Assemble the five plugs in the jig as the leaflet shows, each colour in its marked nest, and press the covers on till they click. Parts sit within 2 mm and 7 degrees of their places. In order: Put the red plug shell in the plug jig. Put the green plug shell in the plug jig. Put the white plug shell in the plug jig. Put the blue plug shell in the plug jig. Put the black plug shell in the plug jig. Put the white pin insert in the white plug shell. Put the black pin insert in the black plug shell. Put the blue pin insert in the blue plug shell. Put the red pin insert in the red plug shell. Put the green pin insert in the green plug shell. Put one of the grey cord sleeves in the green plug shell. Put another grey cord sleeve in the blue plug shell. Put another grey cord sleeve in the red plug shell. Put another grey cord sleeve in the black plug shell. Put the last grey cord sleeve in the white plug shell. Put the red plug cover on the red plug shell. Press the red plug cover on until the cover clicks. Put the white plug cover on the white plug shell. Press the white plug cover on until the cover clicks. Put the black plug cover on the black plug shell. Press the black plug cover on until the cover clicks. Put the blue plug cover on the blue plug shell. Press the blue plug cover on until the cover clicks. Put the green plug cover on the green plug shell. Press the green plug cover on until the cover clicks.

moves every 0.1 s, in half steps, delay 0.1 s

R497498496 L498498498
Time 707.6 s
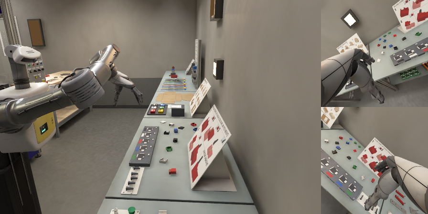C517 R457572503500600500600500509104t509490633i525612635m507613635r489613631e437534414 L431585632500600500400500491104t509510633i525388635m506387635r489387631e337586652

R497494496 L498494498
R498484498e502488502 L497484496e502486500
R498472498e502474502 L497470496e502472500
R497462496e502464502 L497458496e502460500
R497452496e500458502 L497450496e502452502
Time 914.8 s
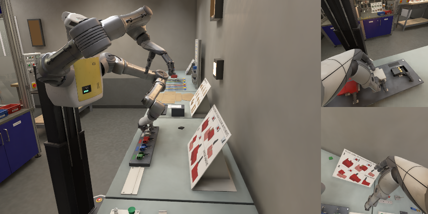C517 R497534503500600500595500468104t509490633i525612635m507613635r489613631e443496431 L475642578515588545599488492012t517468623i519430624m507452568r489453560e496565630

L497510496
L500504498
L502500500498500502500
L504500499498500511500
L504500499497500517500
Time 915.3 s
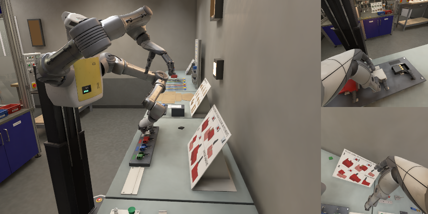C517 R497534503500600500595500468104t509490633i525612635m507613635r489613631e443496431 L475644577511589544599491492011t517468623i519430624m507452568r489453560e496566629

L502502500497500517500
L500504502496500513500
L498502500497500507500
L498502500
hold
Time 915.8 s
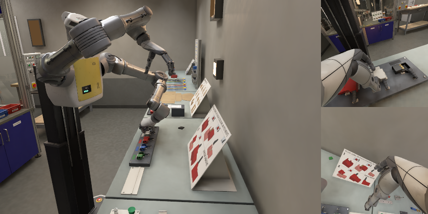C517 R497534503500600500595500468104t509490633i525612635m507613635r489613631e443496431 L475644577503591542600500492011t517468622i519429624m507452568r489453560e496566630

hold
hold
hold
hold
hold
L498498500
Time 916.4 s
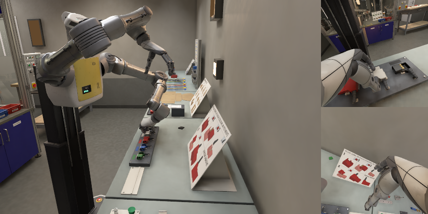C517 R497534503500600500595500468104t509490633i525612635m507613635r489613631e443496431 L475644577503591542600500492011t517468622i519430624m507452568r489453560e496566630

hold
hold
hold
Lt503491497
Lt501495499i500505498
Lt500500499i500499500
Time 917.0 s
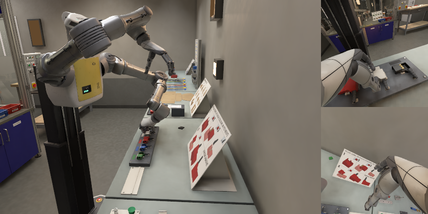C517 R497534503500600500595500468104t509490633i525612635m507613635r489613631e443496431 L475644577503591542600500492011t517468623i519430624m507452568r489453560e496566630

Lt500501500
Li500499500
Lt500502500i500499500
Lt499504500i499497500m500501504r500502504
Li499498499m500502508r500502505
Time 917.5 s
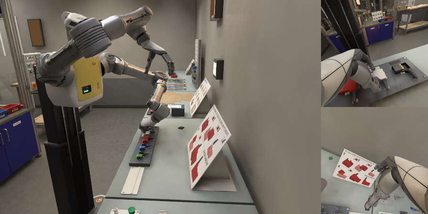C517 R497534503500600500595500468104t509490633i525612635m507613635r489613631e443496431 L475644577503591542600500492013t516469622i518428624m507452568r489453560e496566630

Lm500501509r500501506
Lm500500507r500501506
Lm500500504r500501506
L498494500m500500503r500502505
L499488504t500499500r500501503
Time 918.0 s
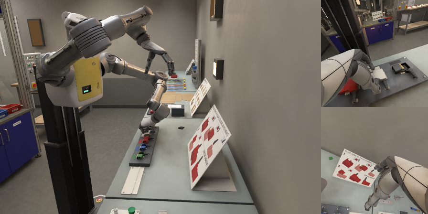C517 R497534503500600500595500468104t509490633i525612635m507613635r489613631e443496431 L475644578503591542600500492016t516472622i517426624m507453579r489456569e496566630

L502488510500498500500t501496500i501504500
L503492520500494500500t501495500i501505500
L503500518500492502500t501495500
L500508510500494502500t500499500i500501500
L498510502t500496499i500504499m500500499r500500499
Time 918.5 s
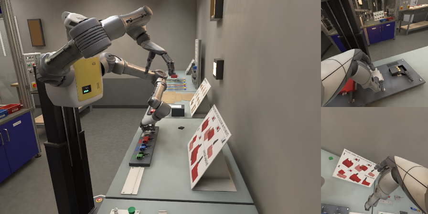C517 R497534503500600500595500468104t509490633i525612635m507613635r489613631e443496431 L476643581500591542600501497009t517467622i518431624m507453580r489457571e495564634

L498508498502502498500t501498500i500502500m500499500r500500499
L495506495502510498500t500498500r500500499
L494504491500520500500t500495499i500504499m500500499r500500499
L494506489498518500500t501492498i501507497m500500496r500500497
L494508491500506500500t501491498i501507497r500500497
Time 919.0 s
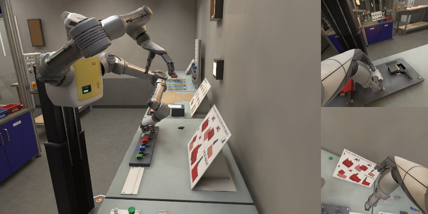C517 R497534503500600500595500468104t509490633i525612635m507613635r489613631e443496431 L476644580505591542599500488005t517465621i519434623m507453579r489457570e495565631

L493510497500496502500t501491498i501506498m500500497r500500497
L490516502500490502500t500492499m500500497r500500497
L488520504500492500500t500502502i499494504m500500503r500500502
L496498499500502500500t499503504i498492504m500500502r500500505
Lt499503504i498490505
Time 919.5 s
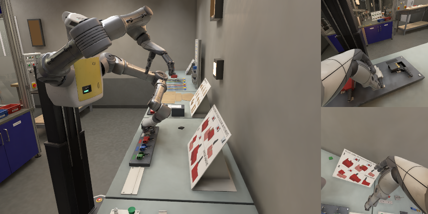C517 R497534503500600500595500468104t509490633i525612635m507613635r489613631e443496430 L477645580503591542600500492000t518463619i520440620m507453576r489457568e495566632

Lt499503503i498492503m500500502
hold
Lt499504502i499494502m500500502
L498502500t499505502i499493502m500500502
L498484500t498509502i498490502
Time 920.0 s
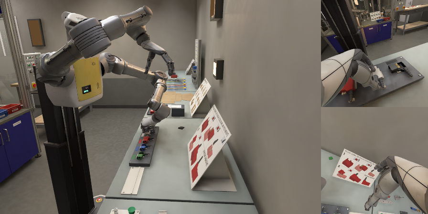C517 R497534503500600500595500468104t509490633i525612635m507613635r489613631e443496431 L477644580504591542600500490003t517463622i518434623m507453579r489457571e495565631

L498462502500498500500t499506502i499493503
L512456508500482500500t500503500i500498500
L528460520500460500500t500503499i500499499
L548474531500440500500t499505498i499497498
L562490542500426500500i499497499
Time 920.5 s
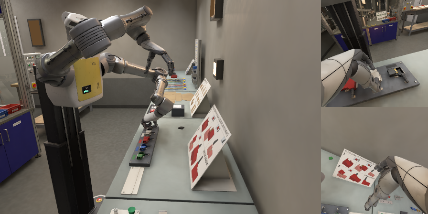C517 R497534503500600500595500468104t509490633i525612635m507613635r489613631e443496431 L481636583495591542599500511016t516472623i517426624m507453580r489457571e494557641

L569498547500420500500i500498499
L569498547500420500500
L567498548500418498500e467472560
L565500548500418498500
L567498550500418498500
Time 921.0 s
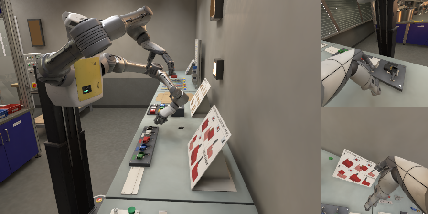C517 R497534503500600500595500468104t509490633i525612635m507613635r489613631e443496430 L499635595468591527564500577021t515475622i517423623m507453580r489457571e485550660

L565498552500420498500
L565500550500418498500
L563500548500418498500e464482540
L561498549499418496500e466476538
L561498551499418496500e465476536
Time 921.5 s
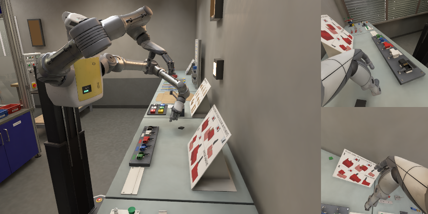C517 R497534503500600500595500468104t509490633i525612635m507613635r489613631e443496430 L518635607458591497492500600021t515475622i517423623m507453580r489457571e474544672

L559500549500418498500
L559502547502418498500
L554512544502422498500
L543524538500426498500
L526530522499444496500
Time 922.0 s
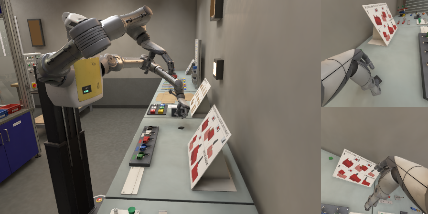C517 R497534503500600500595500468104t509490633i525612635m507613635r489613631e443496430 L535637620472591470426499567021t515475622i517423623m507453580r489457571e466539679

L505530507501466496500
L496524499502484498500e511502492
L495514497500494498500e509506492
L495508497500498500500
hold
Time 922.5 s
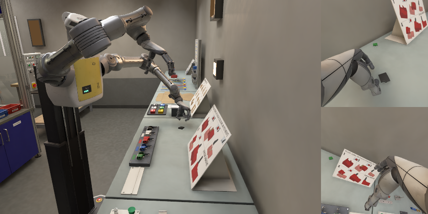C517 R497534503500600500595500468104t509490633i525612635m507613635r489613631e443496430 L538643621480591464412500548021t515475622i517423623m507453580r489457571e467538679

hold
hold
L494508489
L490522479
L490536479
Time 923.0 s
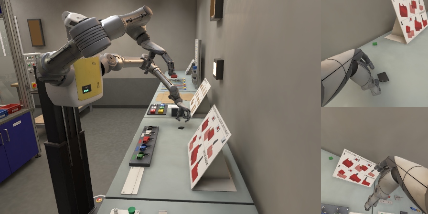C517 R497534503500600500595500468104t509490633i525612635m507613635r489613631e443496430 L537646619480591464412500548021t515475622i517423623m507453580r489457571e468540678

L493542485
L495534493
L495516497
L496504501
hold
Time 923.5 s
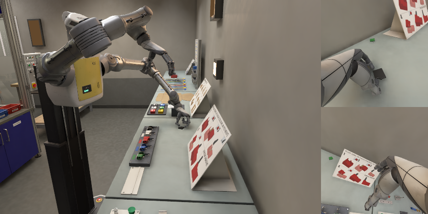C517 R497534503500600500595500468104t509490633i525612635m507613635r489613631e443496430 L536654618480591464412500548021t515475622i517423623m507453580r489457571e469546676

hold
Lt500498500i500501500
Lt501495500i501505500
hold
Lt501496500i501504500
Lt501496500i500504500
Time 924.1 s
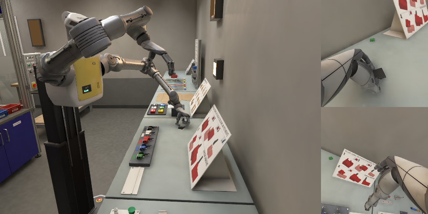C517 R497534503500600500595500468104t509490633i525612635m507613635r489613631e443496430 L536654618480591464412500548015t516471622i518427623m507453580r489457571e469546676

Lt501496500i500504500
Lt501496500i500504500
Lt500498499i500502499
Lt500496498i500504498m500500498r500500498
Li501504498m500500497r500500497
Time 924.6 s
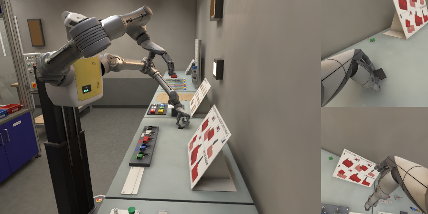C517 R497534503500600500595500468104t509490633i525612635m507613635r489613631e443496430 L536653618480591464412500548012t516469622i518430623m507453580r489457571e469546676

L498498498t500494499i501506499m500500496r500500497
Lt500493499i501506498m500500496r500500497
Lt501492499i501507498m500500497r500500497
Lt500495499i500504499m500500497r500500497
L498496498m500500497r500500497
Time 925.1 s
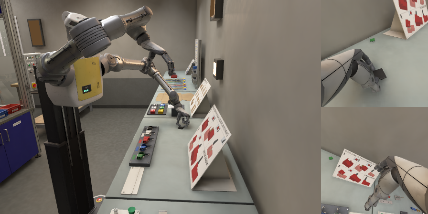C517 R497534503500600500595500468104t509490633i525612635m507613635r489613631e443496430 L536653618480591464412500548011t516469623i518430624m507453574r489456566e469546676

L498494498t500495498r500499497
L498488498t500495498m500499498
L498482498
L498472498
L498464498500504500500
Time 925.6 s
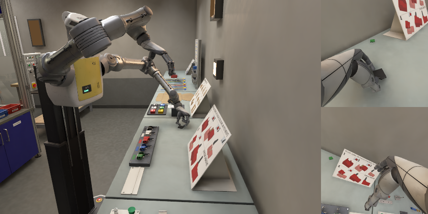C517 R497534503500600500595500468104t509490633i525612635m507613635r489613631e443496430 L536650618480591464412500548012t517469622i518429624m507452571r489456563e469542677

L497454496500522502500
L495448495500544502500t500495499i501506498m500500499r500499499e498510500
L480452489501560504500t500494499i501507497e511516490
L464462482501568506500t500493498m500499498r500499498e523518480
L454476477501572506500t500492498i501508497m500499498r500499498
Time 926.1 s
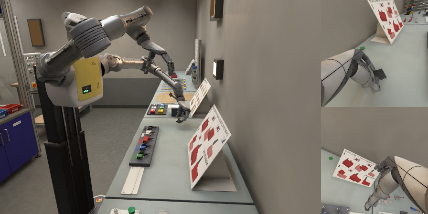C517 R497534503500600500595500468104t509490633i525612635m507613635r489613631e443496430 L532639616466591477439497579012t516469622i518430624m507452570r489454562e469543677

L447488474501574506500t501491497i502509496
L445494475501574506500t501490497i502510496m500500499
L443496475503572506500t501490497
L443496475503572506500t500490497e538518459
L443498473505572505500t500490497e539514457
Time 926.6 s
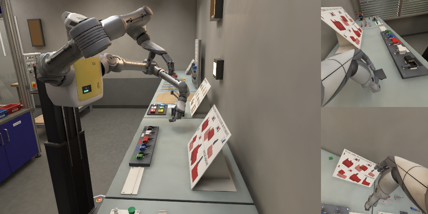C517 R497534503500600500595500468104t509490633i525612635m507613635r489613631e443496430 L517637611456590506503495600012t516469622i518430624m507451568r489454560e477548669

L441498473505574503500t500490497e538514457
L439498474505574503500t500490497
L439498476504574501500t500490497
L438498478506574501500t500490497
L436498478506572501500t500490497
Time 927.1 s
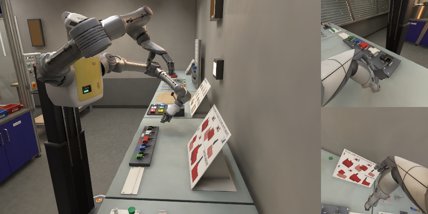C517 R497534503500600500595500468104t509490633i525612635m507613635r489613631e443496430 L502637606470588537566491575012t516469622i518430624m507451568r489454560e484551661

L434498481506572501500t500490497
L434498483504572499500t500490497e524514462
L435498485504572499500t500490497e522512464
L433498487506572499500t500490497
L435498488504568499500t500490497
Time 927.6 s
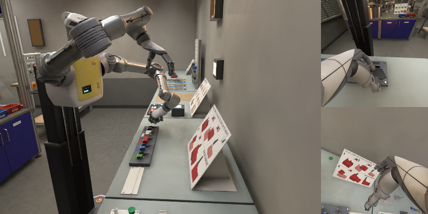C517 R497534503500600500595500468104t509490633i525612635m507613635r489613631e443496431 L486637603502586550598488516012t516469622i518430624m507451568r489454560e489554653

L448498490502550500500t500490497
L463498494502532500500t500491497i501509496
L475500496502516500500t500494498i500506497
L483500497t500495499i500505498r500500501
Lt500495499m500500501
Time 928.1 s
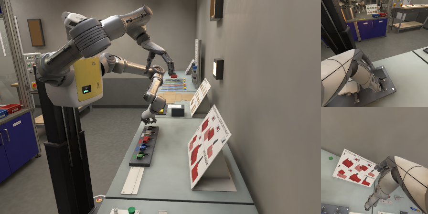C517 R497534503500600500595500468104t509490633i525612635m507613635r489613631e443496431 L477637601517586549598487488012t516469622i518430624m507451568r489454560e490558649

L496498499500500500500t500495499m500500502
Lt500495498r500501501
hold
hold
L498510498504500501500
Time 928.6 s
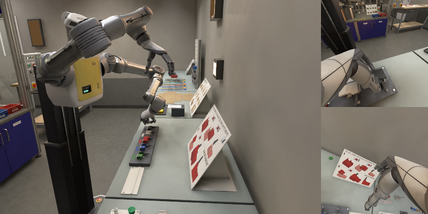C517 R497534503500600500595500468104t509490633i525612635m507613635r489613631e443496431 L477637601517586549598487488012t516469622i518430624m507451570r489455562e490558649

L498520498507502503500
L498522498
L498520498
L495516497500500500500
L495510497
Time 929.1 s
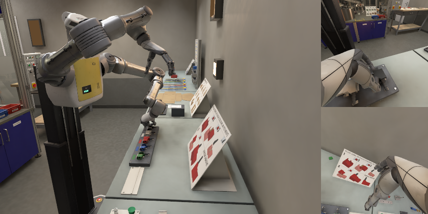C517 R497534503500600500595500468104t509490633i525612635m507613635r489613631e443496431 L477643601516584551599490487012t516469622i518430624m507451570r489455562e490562646

L500504498498500500500
L502500498498502502500
L504500499497502509500
L504500499497500517500
L502500500497498517500t500495499i501505498
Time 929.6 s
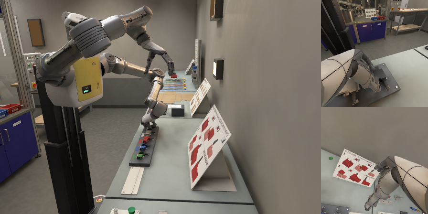C517 R497534503500600500595500468104t509490633i525612635m507613635r489613631e443496431 L478644601510586550599496486012t516469622i518430624m507451570r489455562e490563645

L500500500496500513500
L498500500497500507500
hold
hold
hold
Lt500496499i501504499
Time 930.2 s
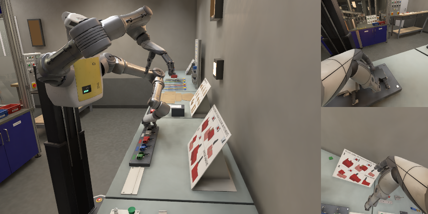C517 R497534503500600500595500468104t509490633i525612635m507613635r489613631e443496431 L478645601505588548599502487012t516469622i518430624m507451570r489455562e490563645

Lt500499500i500501500
Lt500501500i500499500
hold
Lt500502500i500498500
Lt500502500m500500501r500500501
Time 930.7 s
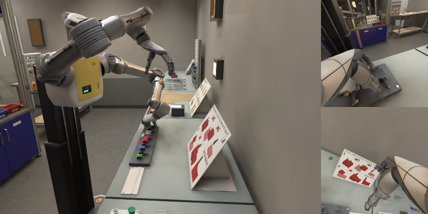C517 R497534503500600500595500468104t509490633i525612635m507613635r489613631e443496431 L478645601505588548599502487014t516470622i518429624m507451570r489455562e490563645

Lt500502500i500498500m500501505r500501505
Lm500500506r500501506
L498496500i499499500m500500506r500501506
L498490502m500501505r500501504
L499486506t501498500i500502500m500501504r500501503
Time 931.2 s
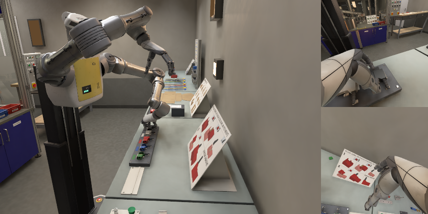C517 R497534503500600500595500468104t509490633i525612635m507613635r489613631e443496431 L478644601505588548599502487016t516472622i517427624m507452577r489456569e490562646

L500488514500496500500t501495500i501505500
L503494520500492500500t501495500i501505500r500500501
L503504516t501495500i501505500
L501510506500496500500t500497499i500503499
L498510498t500499500i500501500
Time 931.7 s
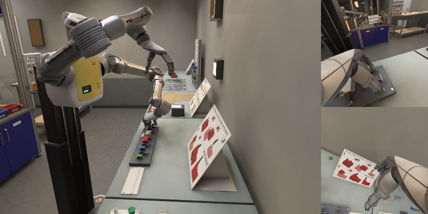C517 R497534503500600500595500468104t509490633i525612635m507613635r489613631e443496431 L479644605502588548600502491006t517465622i519433624m507453580r489457571e489560649

L495506497502504500500i500501500
L495506493500514500500
L494506489500522500500t500497500i500504499m500500499r500500499
L494506491t501493498i501507497m500500496r500500497
L495508495500502500500t500492498i501508497
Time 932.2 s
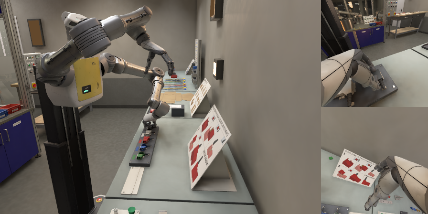C517 R497534503500600500595500468104t509490633i525612635m507613635r489613631e443496431 L478645603508588548598502481001t518462621i519437622m507453578r489457570e490562646

L496514501500492500500t500495499i500504499m500500497r500500497
L495518507500490502500t499500501i499499501m500500497r500500497
L493520507500494502500t499503502i499496502m500500497r500500497
L491522508t499504504i499495503m500500497r500500497
L491522508i499494503r500499498
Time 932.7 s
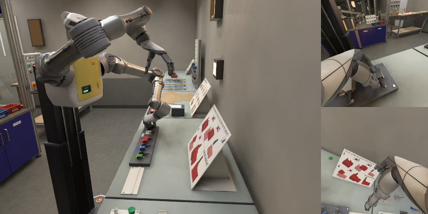C517 R497534503500600500595500468104t509490633i525612635m507613635r489613631e443496430 L479646603505588548599501486000t519459617i520442619m507453573r489457565e489562647

Lt499503504i499495503
Lr500499500
Lt499502504
R498500500 L491518508t499502503i499496503
R490508489 L491500508t499504503i499494503m500500502r500500501
R481520473 L493476507500496502500t498506504i498491504m500500505r500501505
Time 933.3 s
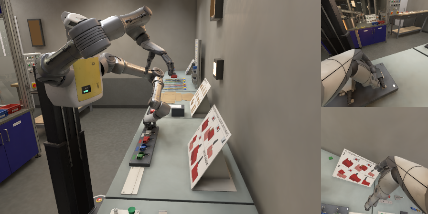C517 R497535502500600500595500468104t509490633i525612635m507613635r489613631e442497429 L479645603505588548599502486000t518459618i520442620m507453572r489455564e489562648

R467536449 L511452506500480500500t498510504i498488503r500501506
R453550427 L533438503500460500500t498512502i498488501m499499504r500501506
R445560412 L570456507500440500500t498511501i499490500m499500502r500500503
R444564408 L604480513500424500500m500500503
R446566408 L623492518498416498500e501480506
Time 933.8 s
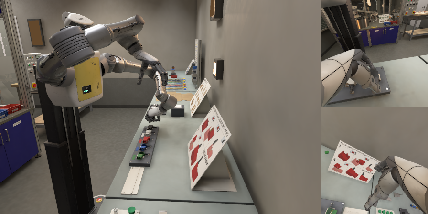C517 R486548485500600500595500468104t509490633i525612635m507613635r489613631e424506411 L489635605488588546598502522019t516474622i517424623m506453578r489457571e488552654

R447566412 L625498522498414498500t500501500e504490497
R445566412 L625498522497414496500
R443566410 L621498522499414494500
R444564410 L619498523499416494500
R444564410 L619500523499416496500
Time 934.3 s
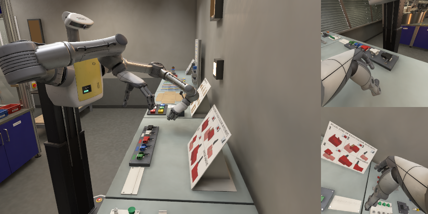C517 R472567460500600500595500468104t509490633i525612635m506613635r489613631e392513396 L523634610460589522550501586021t515475622i517423623m507453580r489457571e489553652

R444566408 L619500523501414496500e518514464
R444566410 L617500523503416493500e520510462
R446564410 L617500523503416493500e519510458
R444564410 L615500521503414493500e523510458
R444564410 L615500521503414493500
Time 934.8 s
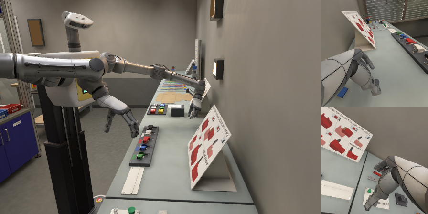C517 R458585435500600500595500468104t509490633i525612635m506613635r489613631e361509396 L556634615458590487472500596021t515475622i517423623m507453580r489457571e494555642

R447564412 L611500520503416495500
R455556424 L590506515503430495500
R461544438 L570512509503446495500e513518455
R464540443 L558518509503454495500e503532467
R461546438 L537528506504464497500e485542496
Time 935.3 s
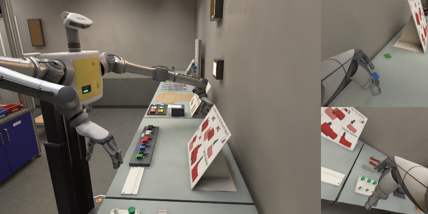C517 R445601414500600500595500468104t509490633i525612635m506613635r489613631e349505400 L582636618475591466419500559021t515475622i517423623m507453580r489457571e498559631

R456552428 L517532505504474497500e479540518
R460544440 L504528501502484498500e484526511
R471530458 L498516500502492498500e496512499
R484518476 L496508499
R494508487
